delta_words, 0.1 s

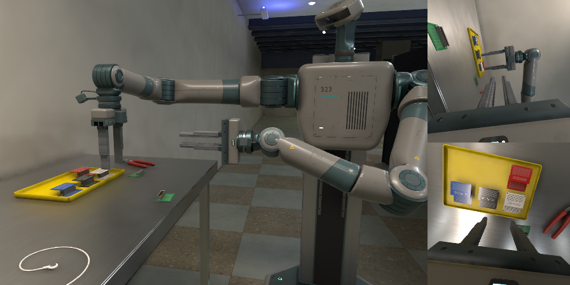R -312 211 888, -1 100 0, 18 0 98, 67. L -88 139 875, -97 0 23, 0 -100 0, 19. Camera 274, 0 17 99, 100 0 0

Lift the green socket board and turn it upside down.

R right 43 down 3 away 55 tipaway 1 ccw 1 tipright 1 L right 6 up 1 away 19 cw 2
